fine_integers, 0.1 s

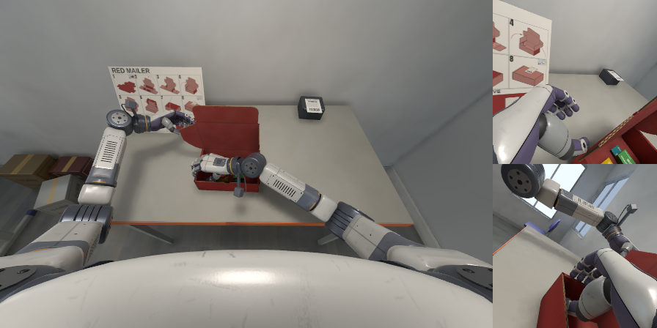R 434 167 858, 7 55 -83, 17 82 55, 37, tips 15 21 124, 21 73 125, 4 74 124, -13 72 121, -28 75 109. L 607 227 941, -19 -84 -50, -97 22 -1, 46, tips 15 -16 124, 21 -78 125, 4 -77 125, -12 -78 122, -27 -80 109. Base. Head 0 56. Camera 119 -2 1407, 56 0 -83, 0 -100 0
43397,16747,85781,2887,29794,8974,3711,1523,2122,12439,2086,7254,12546,393,7413,12414,-1273,7241,12125,-2786,7465,10888,60671,22715,94129,13681,-17319,8002,4591,1488,-1641,12422,2123,-7766,12537,387,-7698,12547,-1249,-7788,12193,-2745,-7963,10948,0,0,0,-5,9760

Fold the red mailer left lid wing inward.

43404,16837,84709,2919,29975,8715,3621,1509,2123,12434,2089,7298,12543,383,7263,12534,-1270,7246,12122,-2785,7469,10885,58470,22816,93663,13668,-17295,8005,4557,1495,-1635,12424,2119,-7749,12535,405,-7651,12530,-1247,-7805,12195,-2751,-7978,10947,0,11,5,-20,9759
